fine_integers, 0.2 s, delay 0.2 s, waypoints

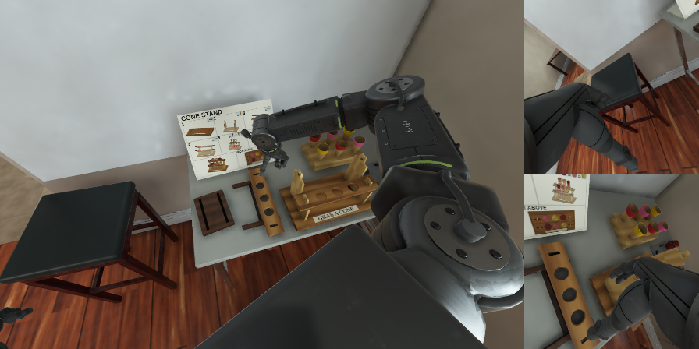R 478 -328 224, -9 30 -95, 16 -94 -31, 76, tips 12 -5 104, 20 84 105, 5 84 105, -8 33 56, -18 33 50. L 377 349 262, 0 0 -100, -100 0 0, 81, tips 13 10 103, 18 -89 104, 3 -89 105, -11 -90 102, -24 -88 86. Base. Head -34 52. Camera 115 -42 775, 51 -35 -78, -57 -82 0
47758,-32810,22397,-28221,-2443,931,7622,1239,-521,10422,2041,8370,10522,524,8352,10505,-846,3347,5576,-1819,3274,5030,37689,34882,26225,22205,-22203,-12,8060,1261,1032,10331,1774,-8900,10427,336,-8949,10526,-1056,-9013,10209,-2367,-8785,8576,0,0,0,-6016,8992

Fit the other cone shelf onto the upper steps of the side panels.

49179,-31712,16041,-29730,1693,873,7569,1245,-510,10425,2037,8366,10524,521,8368,10504,-852,3350,5508,-1802,3275,5041,37670,34882,26238,22208,-22203,-6,8060,1259,1030,10331,1776,-8900,10427,336,-8949,10526,-1057,-9014,10209,-2368,-8785,8576,-6,-16,-1,-5988,8999
